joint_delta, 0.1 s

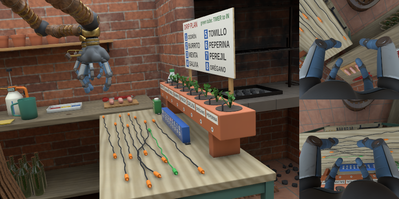R joints 60 71 -117 120 59 -79 33, 506 -223 272, 0 0 -100, 82 58 0, 85, tips 0 -58 179, 47 0 179, 0 47 179, -47 0 179. L joints 70 63 -112 120 55 -86 61, 512 272 272, 0 0 -100, -100 -9 0, 84, tips 0 57 179, 46 0 179, 0 -46 179, -46 0 179. Torso joints 699. Base. Camera 407 -1411 434, 26 94 -20, 96 -28 -9

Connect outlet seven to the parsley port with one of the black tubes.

R500500500501500500500477t500513499i487500499m500487499r513500499 L500500500499500500500477t500487500i487500500m500513500r513500500
